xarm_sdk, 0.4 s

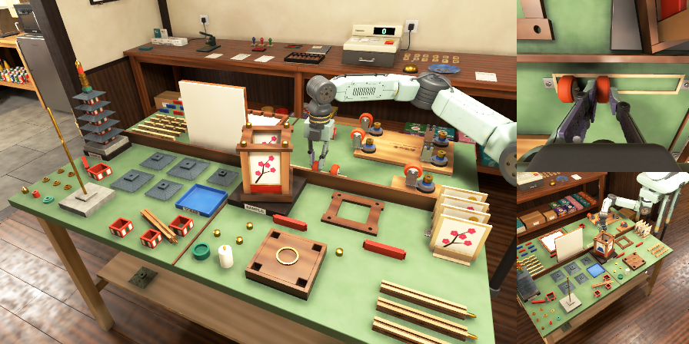R 761 -93 54, 0 0 -100, 99 -11 0, 20. Base. Camera 615 829 642, 30 -77 -56, -94 -33 -5
arm.set_servo_cartesian([761.1, -92.8, 53.8, 180.0, 0.2, 83.5])
arm.set_gripper_position(143)
base.move(0.0, 0.0, 0.0)

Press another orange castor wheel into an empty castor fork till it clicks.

arm.set_servo_cartesian([759.9, -94.7, 117.7, 179.9, 0.1, 83.0])
arm.set_gripper_position(84)
base.move(0.1, 0.0, 0.0)
